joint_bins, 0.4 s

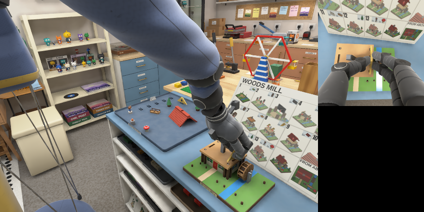R joints 71 105 -106 110 -26 -15 -172, 491 -827 121, 48 -14 -87, -22 -98 4, 0, tips 0 -10 176, 15 11 178, -15 11 178. Torso joints 854. Camera -47 -1036 544, 63 64 -43, 69 -72 -7

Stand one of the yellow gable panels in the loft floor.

93 125 148 128 146 129 128 0 128 128 128 128 128 128 128 128 128 130
